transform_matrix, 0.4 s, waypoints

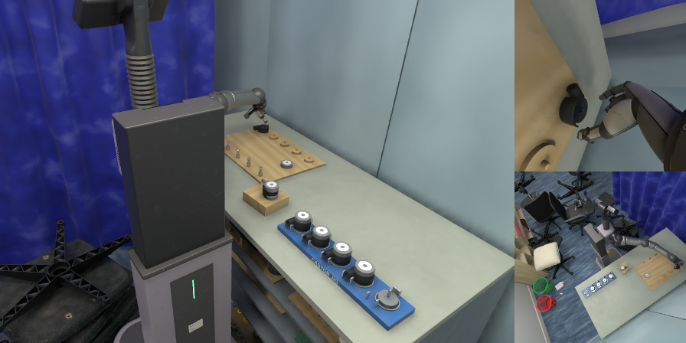R 466 -711 69, -12 -49 -87, 97 -25 0, 45, tips 13 0 105, 13 78 106, 5 36 62, -8 34 55. Base. Camera -845 316 763, 68 -52 -51, -59 -81 4
matrix: 0.217 0.969 -0.121 0.466 0.838 -0.248 -0.486 -0.711 -0.501 0.003 -0.866 0.069; gripper: 0.045; thumb: 0.013 0.000 0.105; index: 0.013 0.078 0.106; middle: 0.005 0.036 0.062; ring: -0.008 0.034 0.055
base: 0.000 0.000 0.000

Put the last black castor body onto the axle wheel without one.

matrix: 0.216 0.969 -0.122 0.463 0.838 -0.248 -0.486 -0.711 -0.501 0.003 -0.866 0.046; thumb: 0.013 -0.001 0.105
